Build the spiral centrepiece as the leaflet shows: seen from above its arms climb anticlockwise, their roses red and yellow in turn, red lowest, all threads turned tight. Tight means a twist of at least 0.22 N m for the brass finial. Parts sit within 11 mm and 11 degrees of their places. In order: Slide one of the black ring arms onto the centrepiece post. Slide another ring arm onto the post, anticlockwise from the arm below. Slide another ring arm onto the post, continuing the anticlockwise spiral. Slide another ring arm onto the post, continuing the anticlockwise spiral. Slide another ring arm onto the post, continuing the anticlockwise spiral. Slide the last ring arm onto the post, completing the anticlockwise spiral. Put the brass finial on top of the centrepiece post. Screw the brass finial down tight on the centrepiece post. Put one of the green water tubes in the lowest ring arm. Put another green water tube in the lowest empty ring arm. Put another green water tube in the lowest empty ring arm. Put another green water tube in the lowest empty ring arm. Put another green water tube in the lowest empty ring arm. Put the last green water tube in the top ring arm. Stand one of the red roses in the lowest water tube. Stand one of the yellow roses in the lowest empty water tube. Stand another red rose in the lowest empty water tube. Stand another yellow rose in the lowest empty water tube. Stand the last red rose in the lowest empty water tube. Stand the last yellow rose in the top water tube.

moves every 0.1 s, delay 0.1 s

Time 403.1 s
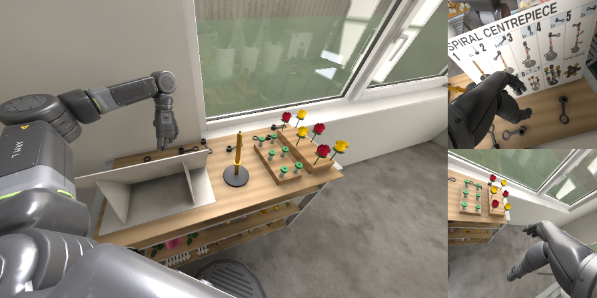C545 R619552275500600500531500595096t515488623i521606624m504606625r487607622l472604602e634552194 L435602359459590515465470589040t515481624i524426625m507426625r490460566l479461560e401549318 E518545

L464517496496519503500e488502491
L465516496496519503500
L465516495497520503500
L464518495496520504500
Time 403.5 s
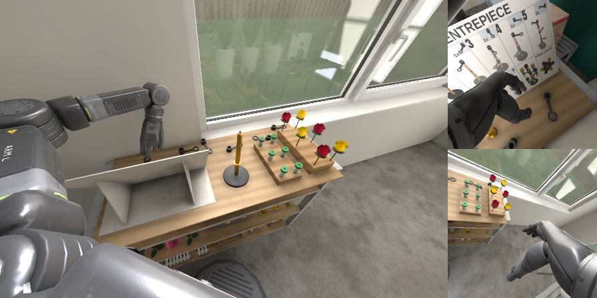C545 R619551275500600500531500595096t515488623i521606624m504606625r487607622l472604602e634551194 L420609357460589521492474596040t515481624i524426625m507426625r490460566l479461560e396549314 E518545

L464521495496519504500
L465525496496519503500
L469529496497517503500
L476533497498514502500
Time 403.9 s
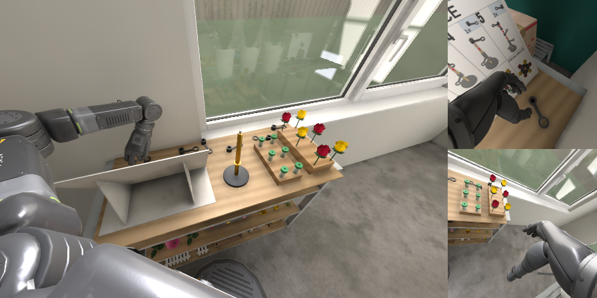C545 R619551275500600500531500595096t515488623i521606624m504606625r487607622l472604602e634551194 L406618356463589527520479596040t515481624i524426625m507426625r490460566l479461560e390552308 E518545

L485531498499509502500
L494524499
L499514500
hold
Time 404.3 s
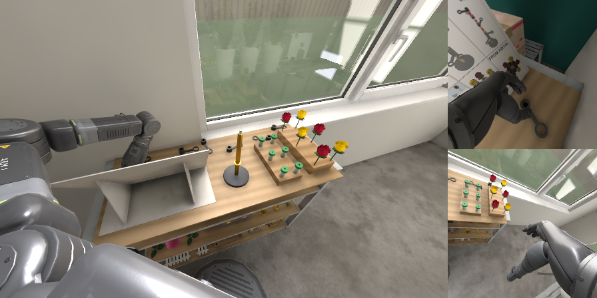C545 R619551275500600500531500595096t515488623i521606624m504606625r487607622l472604602e634551194 L401630355464588529530481593040t515481624i524426625m507426625r490460566l479461560e389556307 E518545

hold
hold
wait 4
L501504501
L502510502e504500504
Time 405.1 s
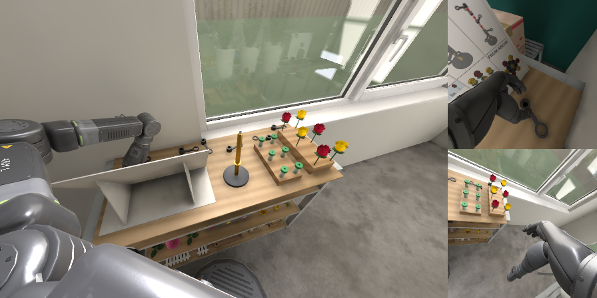C545 R619551275500600500531500595096t515488623i521606624m504606625r487607622l472604602e634551194 L401630355464588530530481594040t515481624i524426625m507426625r490460566l479461560e389556307 E518545

L503517502e506502506
L503520501t500497500i500503500m500503500e507504507
L501519500t500495500i500505500m500505500
L500513500i500505500
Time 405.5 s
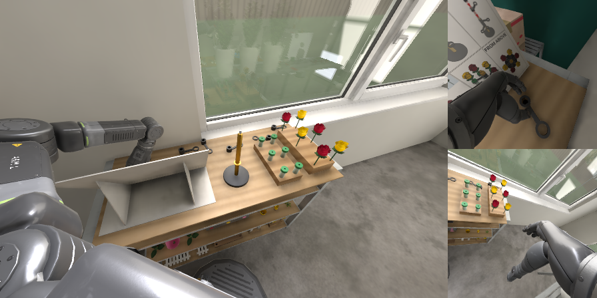C545 R619551275500600500531500595096t515488623i521606624m504606625r487607622l472604602e634551194 L401637356464588529530481594039t515481624i524426625m507426625r490460566l479461560e391557309 E518545

L500507500t500496500i500505500m500505500
L500502500t500497500i500505500m500505500
Lt500497500i500505500m500505500
Lt500496500i500505500m500505500
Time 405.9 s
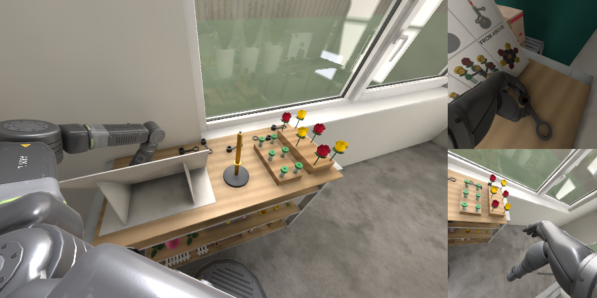C545 R619551275500600500531500595096t515488623i521606624m504606625r487607622l472604602e634551194 L401641356464588529530481594028t515475624i524433625m507432625r490460566l479461560e392559310 E518545

Lt500501500i500506500m499500500
Lt500493499i500503499m500503499r500500499l500500499
Lt501485496i499505498m500506497r500500497l500500497
Lt502481495i499505498m500508497
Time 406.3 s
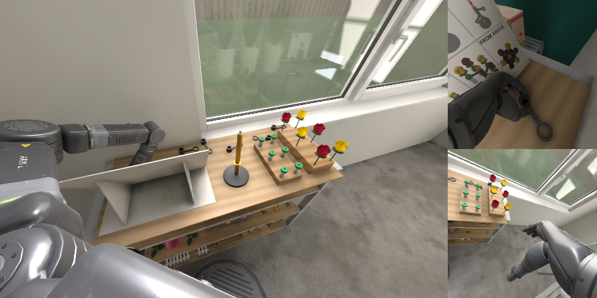C545 R619551275500600500531500595096t515488623i521606624m504606625r487607622l472604602e634551194 L401641356464588529530481594025t515476625i524437626m506435625r490460566l479461560e392559310 E518545

Lt501487496i499505498m500506497r500500497
Lt501486496i499507498m499508497r500500497l501499497
hold
L500498500m500509497r500500497
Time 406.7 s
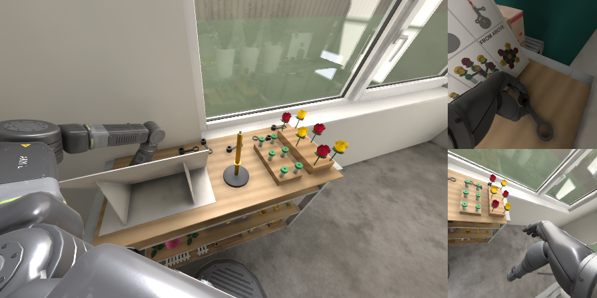C545 R619551275500600500531500595096t515488623i521606624m504606625r487607622l472604602e634551194 L401641356464588529530481594022t515472624i524437625m506435625r490460562l479461556e392559310 E518545

L500492500m500509497r500500497l500500498
L500483500t501485496l500500498
L501468500r500499497l500500498
L502455500500499500500i499507498l500499498
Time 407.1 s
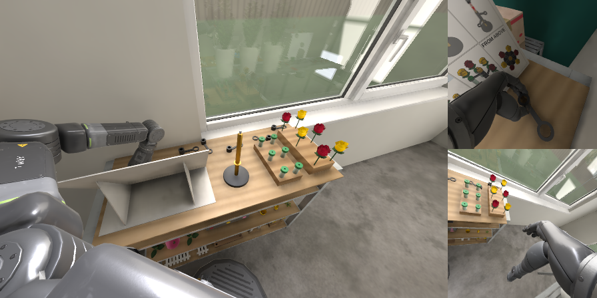C545 R619551275500600500531500595096t515488623i521606624m504606625r487607622l472604602e634551194 L401638356464588529530481594021t515472624i524437625m506435625r490460559l479460553e391558309 E518545

L504446499500497500500t501484496m500510497
L506443499500495500500t501482495i498508497m500511496r499499499
L509445498500493500500l500499499e500484499
L512448498499491500500t501482495r499499499e506473504
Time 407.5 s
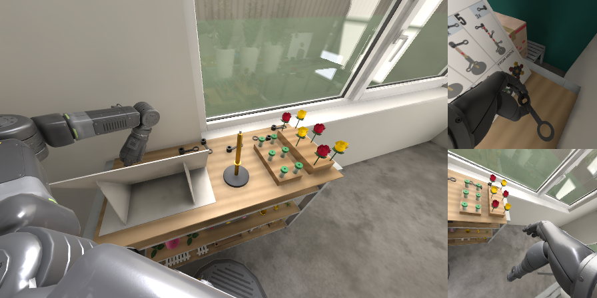C545 R619551275500600500531500595096t515488623i521606624m504606625r487607622l472604602e634551194 L403617355463589528527481594021t515472624i524437625m506435626r490459557l479459552e388553306 E518545

L518453497499487500500r500498499e511463506
L522458495500483500500e516462509
L525469494500481501500e517469509
L527479494500480500500e516481510
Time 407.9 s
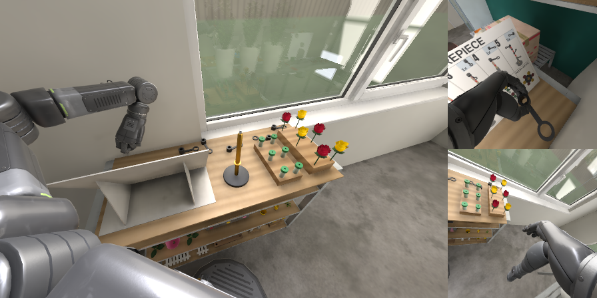C545 R619551275500600500531500595096t515488623i521606624m504606625r487607622l472604602e634551194 L409598353459589521510481598021t515472624i524437625m506435626r490457556l478458551e391540308 E518545

L527487495500479500500e514490510
L526490495500479500500
L526490495499480500500
L526490496500480500500
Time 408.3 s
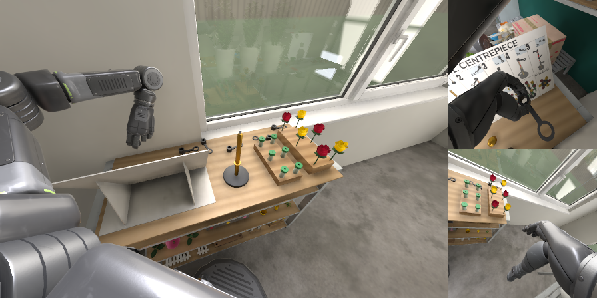C545 R619551275500600500531500595096t515488623i521606624m504606625r487607622l472604602e634551194 L420591351454588509481481596021t515472624i524437625m506435626r490457556l478458551e397534311 E518545

L527490496500479500500
L526490496500479499500
L526490496500479499500e507494503
L526490497500480500500
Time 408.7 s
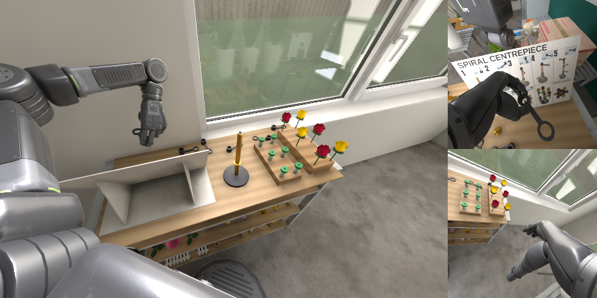C545 R619552275500600500531500595096t515488623i521606624m504606625r487607622l472604602e634551194 L431587348454588495454481587021t515472624i524437625m506435626r490457556l478458551e401533314 E518545

L526490497500480500500
L526490497500480500500
L525490498500479500500
L525490498500479500500
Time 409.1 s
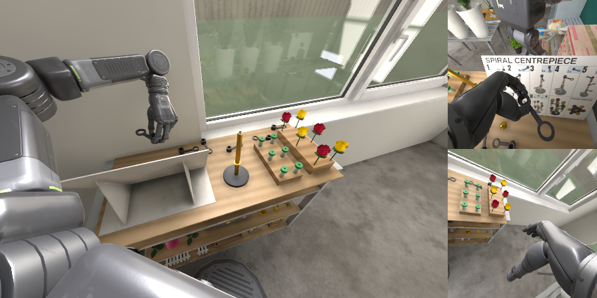C545 R619551275500600500531500595096t515488623i521606624m504606625r487607622l472604602e634551194 L442583347457588482431481570021t515472624i524437625m506435626r490457556l478458551e403531315 E518545

L525490498500479499500
L525490498500480499500
L525490499500480500500
L525490499500480500500
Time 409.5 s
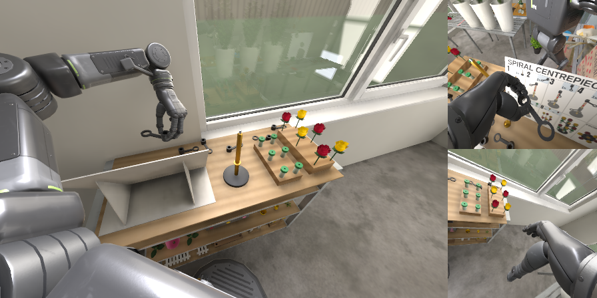C545 R619551275500600500531500595096t515488623i521606624m504606625r487607622l472604602e634551194 L453579346464589470414481547021t515472624i524437625m506435626r490457556l478458551e404530315 E518545

L525490500500479500500
L525489500500479500500i499508498m499512495e495505498
L524489500501479500500
L524490500500480500500
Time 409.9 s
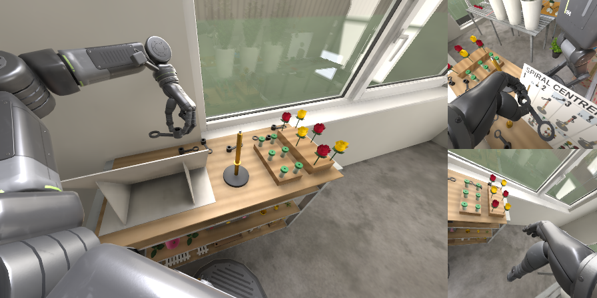C545 R619551275500600500531500595096t515488623i521606624m504606625r487607622l472604602e634551194 L464575345474588461404481520021t515472624i524437625m506435625r490457556l478458551e403529315 E518545

L525490501500480499500
L525490501500480499500
L525490501500479500500
L525490501500479500500
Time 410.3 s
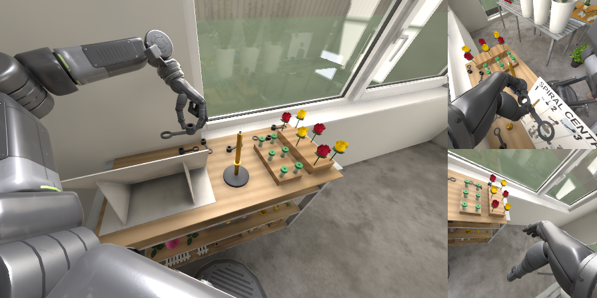C545 R619551275500600500531500595096t515488623i521606624m504606625r487607622l472604602e634551194 L475571345487589455402481492021t515472624i524438625m506435625r490457556l478458551e403529314 E518545

L525490502500479500500e502488496
L524489502500480500500
L524490502500480500500e502492498
L525490502500479500500e503496500
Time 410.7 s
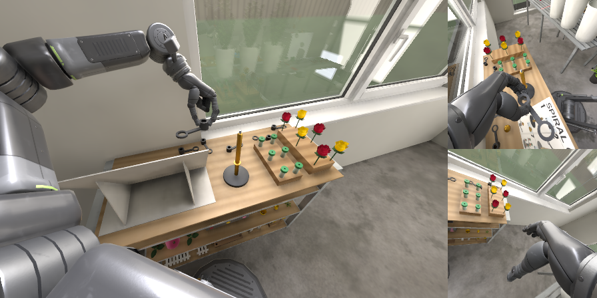C545 R619551275500600500531500595096t515488623i521606624m504606625r487607622l472604602e634551194 L486567346500588453409481464021t515472624i524438625m506435625r490457556l478458551e403524313 E518545

L525490503500479500500e505491499
L525490503500479500500
L525490503500479499500
L525491503500480499500
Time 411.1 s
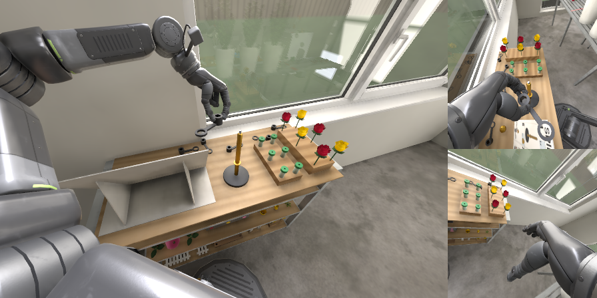C545 R619551275500600500531500595096t515488623i521606624m504606625r487607622l472604602e634551194 L497564347513588455423481439021t515472624i524438625m506435625r490457556l478458551e406521312 E518545

L525494504500479500500
L525499504500480500500
L522510503500482500500
L518520502500485500500e514493503
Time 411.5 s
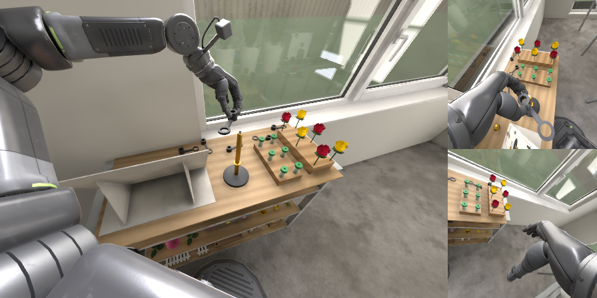C545 R619551275500600500531500595096t515488623i521606624m504606625r487607622l472604602e633551194 L508562349526589461444481420021t515472624i524438625m506435625r490457556l478458551e412513312 E518545

L511523501500490500500e509500505
L503520501e503506506
L499512501e499506504
Le499504502
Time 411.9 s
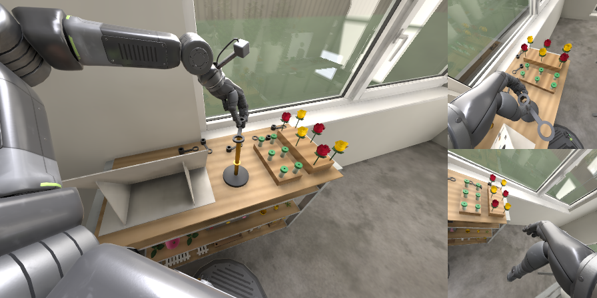C545 R619552275500600500531500595096t515488623i521606624m504606625r487607622l472604602e633551194 L514570350531589465456481412021t515472624i524438625m506435625r490457556l478458551e415512314 E518545

hold
hold
hold
hold
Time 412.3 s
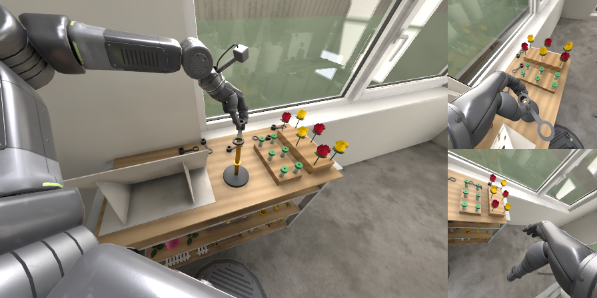C545 R619551275500600500531500595096t515488623i521606624m504606625r487607622l472604602e633551194 L514571350531589465456481412021t515472624i524438625m506435625r490457556l478458551e415513314 E518545

hold
L498499500
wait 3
L499500500503500501500
L499500499505501501500
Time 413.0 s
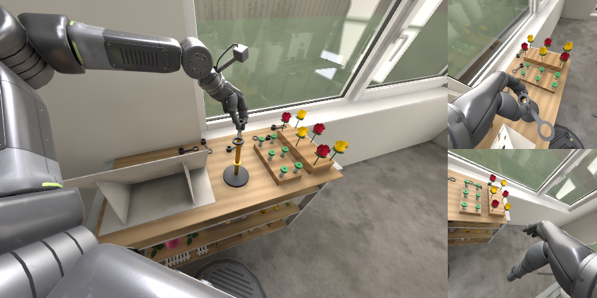C545 R619551275500600500531500595096t515488623i521606624m504606625r487607622l472604602e633551194 L514571350531589465456481412021t515472624i524438625m506435625r490457556l478458551e415513314 E518545

L499499498506502501500
L499500498505503502500e499503501
L499504499504502502500
L499509500502501501500e499508505
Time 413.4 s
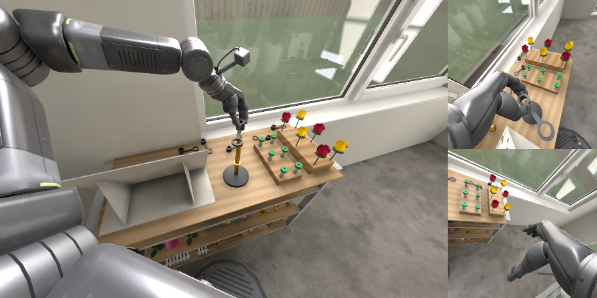C545 R619551275500600500531500595096t515488623i521606624m504606625r487607622l472604602e633551194 L514571350528592471454487412021t515472624i524438625m506435625r490457556l478458551e415512313 E518545

L499510500
L499511500501501500500
L499510500
L499509500
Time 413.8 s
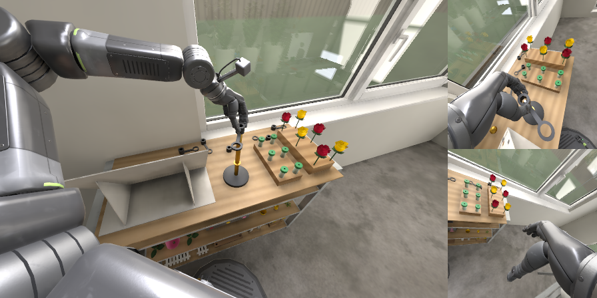C545 R619552275500600500531500595096t515488623i521606624m504606625r487607622l472604602e633551194 L514576350527593473453488412021t515472624i524438625m506435625r490457556l478458551e415515315 E518545

L499511500
L499515500e499509505
L499516500e498514507
L498515501499499499500
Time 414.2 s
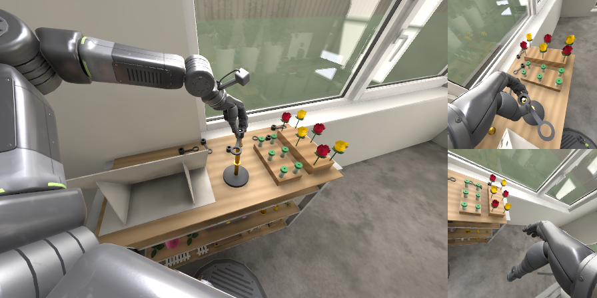C545 R619552275500600500531500595096t515488623i521606624m504606625r487607622l472604602e633551194 L514581350527593473453488413021t515472624i524438625m506435625r490457556l478458551e415517317 E518545

L498514501495499498500
L498513501492500497500
L498512502490500497500
L498513501491500497500
